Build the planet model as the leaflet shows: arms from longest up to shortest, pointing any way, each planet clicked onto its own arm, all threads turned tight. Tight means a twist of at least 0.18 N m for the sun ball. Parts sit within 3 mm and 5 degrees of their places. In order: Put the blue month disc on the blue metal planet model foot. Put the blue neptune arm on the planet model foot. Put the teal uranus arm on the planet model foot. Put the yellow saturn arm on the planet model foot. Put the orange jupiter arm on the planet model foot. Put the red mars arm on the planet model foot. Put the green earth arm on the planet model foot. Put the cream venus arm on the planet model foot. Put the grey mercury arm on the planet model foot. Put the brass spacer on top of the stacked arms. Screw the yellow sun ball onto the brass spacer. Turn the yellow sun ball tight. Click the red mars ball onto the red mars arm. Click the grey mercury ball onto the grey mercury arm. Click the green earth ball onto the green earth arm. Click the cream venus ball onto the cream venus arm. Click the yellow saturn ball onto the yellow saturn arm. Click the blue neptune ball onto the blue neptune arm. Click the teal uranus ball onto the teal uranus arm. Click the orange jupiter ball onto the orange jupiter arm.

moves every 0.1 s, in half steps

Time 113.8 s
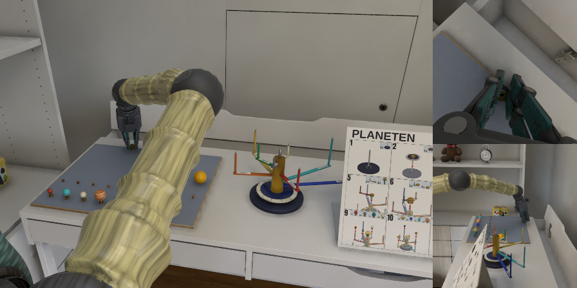C527 R424658563491594534597500524014e492572446

R533458480e536470482
R559456462e566462469
R578456453498498500500e583460459
R585460447e586460453
R587464446498500500500e587464448
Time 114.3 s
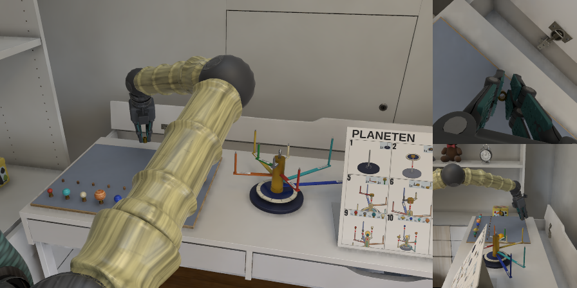C527 R440647554491594534597500525014e509561437

R589464446e585468445
R591464446e583472443
R589464446e581476439
R589466444e580482437
R591468444e576484434
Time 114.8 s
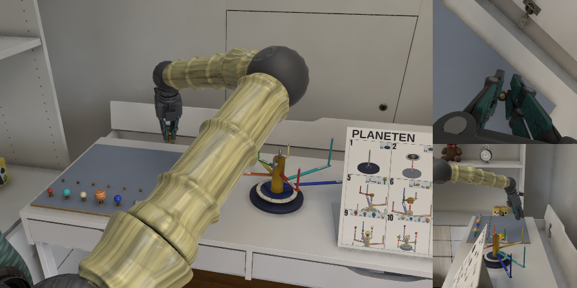C527 R464637539491594534597500525014e532554421

R591468446e572488434
R589466446e570492432
R589466446e568494429
R589466444e565498429
R589468444e563502425
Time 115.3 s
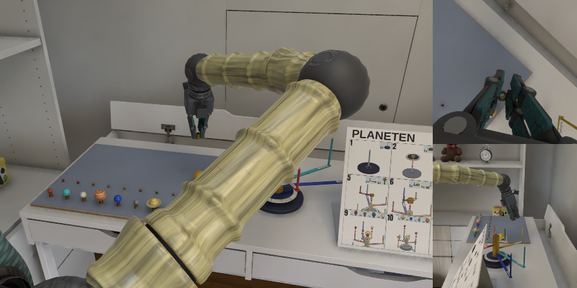C527 R486629526491594534597500525014e551552402

R589468446e559504424
R591466446e557508424
R589468446e553510424
R589468446e551516425
R589468446
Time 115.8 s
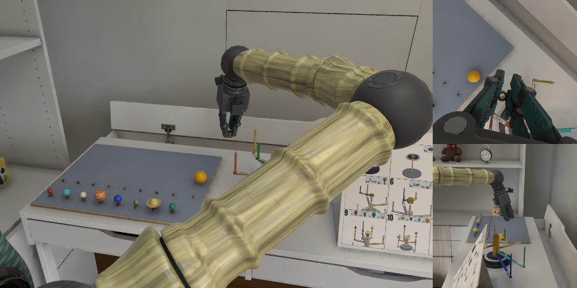C527 R513620510491594534597500525014e567555381

R591472444
R591474444
R591480444e541534426
R587488448
R567504461
